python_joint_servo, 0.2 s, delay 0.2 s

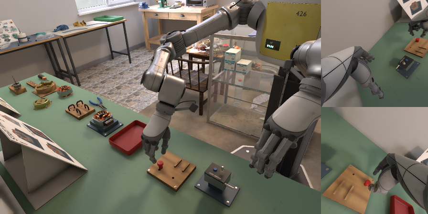R joints 70 28 -64 67 -130 55 -141, 758 5 77, 4 1 -100, 95 31 4, 19, tips 14 26 134, 17 75 135, 7 47 80, -11 43 71. L joints 34 29 -6 125 28 -115 31, 608 291 227, 0 0 -100, -100 0 0, 104, tips 9 10 133, 25 -112 135, 6 -113 135, -11 -113 131. Torso joints 741. Camera 985 457 587, -41 -74 -53, -84 53 -8
right.servo_j([1.220, 0.496, -1.109, 1.163, -2.261, 0.965, -2.469])
right.gripper.move(0.019)
right.move_thumb(0.014, 0.026, 0.134)
right.move_index(0.017, 0.075, 0.135)
right.move_middle(0.007, 0.047, 0.080)
right.move_ring(-0.011, 0.043, 0.071)
left.servo_j([0.599, 0.511, -0.106, 2.189, 0.487, -2.013, 0.540])
left.gripper.move(0.104)
left.move_thumb(0.009, 0.010, 0.133)
left.move_index(0.025, -0.112, 0.135)
left.move_middle(0.006, -0.113, 0.135)
left.move_ring(-0.011, -0.113, 0.131)
torso.move(0.741)

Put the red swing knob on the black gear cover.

right.servo_j([1.199, 0.481, -1.123, 1.141, -2.281, 0.933, -2.464])
right.gripper.move(0.020)
right.move_thumb(0.015, 0.025, 0.134)
right.move_index(0.016, 0.076, 0.135)
right.move_middle(0.006, 0.047, 0.081)
right.move_ring(-0.011, 0.043, 0.072)
left.servo_j([0.599, 0.510, -0.106, 2.189, 0.487, -2.013, 0.540])
